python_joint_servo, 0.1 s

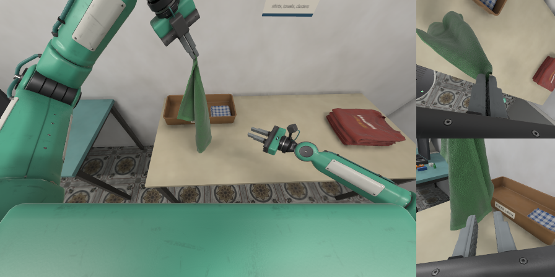R joints 7 65 -34 124 102 -10 -60, 504 -197 1114, 59 78 -21, 81 -56 18, 22. L joints 87 26 -54 100 87 -99 96, 589 45 1406, 23 -39 -89, 36 -82 45, 2. Torso joints 825. Base. Head 0 55. Camera 128 -1 1605, 57 0 -82, 0 -100 0
right.servo_j([0.114, 1.129, -0.591, 2.169, 1.787, -0.178, -1.049])
right.gripper.move(0.022)
left.servo_j([1.522, 0.459, -0.935, 1.748, 1.524, -1.724, 1.680])
left.gripper.move(0.002)
torso.move(0.825)
base.move(0.000, 0.000, 0.000)
head.move(0.001, 0.958)

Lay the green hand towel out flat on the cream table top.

right.servo_j([0.119, 1.122, -0.592, 2.164, 1.806, -0.190, -1.026])
left.servo_j([1.499, 0.465, -0.914, 1.745, 1.543, -1.695, 1.813])
left.gripper.move(0.001)
torso.move(0.827)
